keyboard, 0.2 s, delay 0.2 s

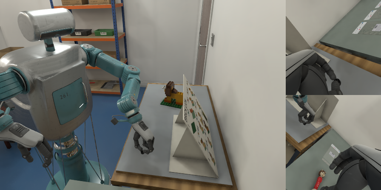R -337 436 422, 0 100 0, 98 -1 -18, 43, tips 15 18 124, 21 76 125, 4 76 126. L -18 599 605, -9 98 -15, -84 1 54, 0, tips 18 -34 106, 19 -54 108, 6 -44 66. Base. Camera 659, -2 47 88, 100 4 0

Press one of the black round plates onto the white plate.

L> d14 r13 w48 q9
